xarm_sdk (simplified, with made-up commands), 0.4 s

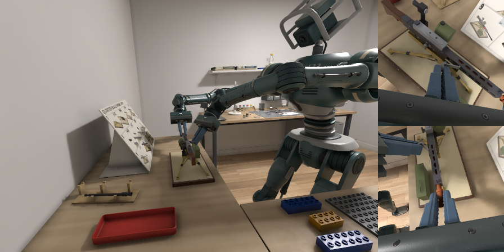R 619 -189 101, 12 69 -71, 98 -18 -1, 11. L 604 -60 102, 68 24 -70, 32 -95 0, 3. Base. Camera 850 601 345, -31 -92 -24, -94 32 -4
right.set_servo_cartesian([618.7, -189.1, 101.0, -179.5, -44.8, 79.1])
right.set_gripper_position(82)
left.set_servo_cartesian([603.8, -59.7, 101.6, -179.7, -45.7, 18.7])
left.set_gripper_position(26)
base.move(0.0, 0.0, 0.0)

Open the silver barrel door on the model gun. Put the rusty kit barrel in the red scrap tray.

right.set_servo_cartesian([610.0, -237.4, 100.9, -179.6, -44.8, 79.2])
right.set_gripper_position(3)
left.set_servo_cartesian([603.7, -59.6, 101.6, -179.7, -45.7, 19.2])
left.set_gripper_position(1)
